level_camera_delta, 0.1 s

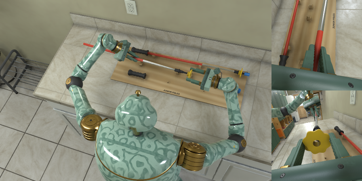R 126 1322 821, -91 2 42, 42 -6 90, 54. L -170 1326 957, 69 71 -12, -39 24 -89, 13. Base. Camera 1523, -11 87 49, 99 13 0

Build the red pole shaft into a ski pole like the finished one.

R488500506542499480490 L500500501489500505487
